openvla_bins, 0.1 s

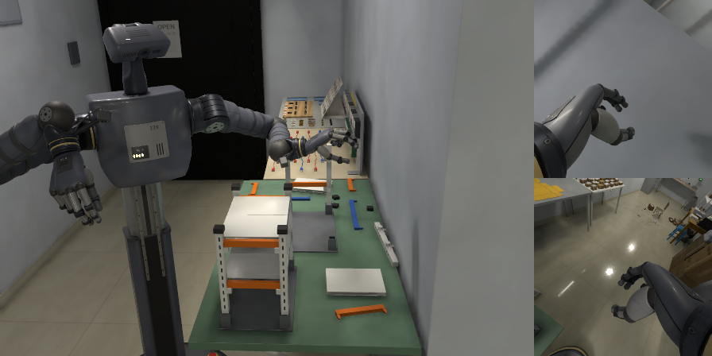R -370 73 1040, 30 85 44, 13 42 -90, 40, tips 15 20 125, 24 74 125, 6 75 125, -10 40 67, -22 39 59. L 252 -77 1469, 90 44 -1, -38 79 48, 41, tips 15 -19 124, 24 -75 126, 6 -74 126, -10 -40 66, -21 -39 59. Base. Camera 903, -4 -93 -36

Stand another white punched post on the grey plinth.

128 128 128 128 128 128 104 128 128 128 128 128 128 128 128 128 128 128 128 128 128 128 128 128 128 128 128 128 109 128 128 128 128 128 128 128 128 128 128 128 128 128 128 128 128 128 140
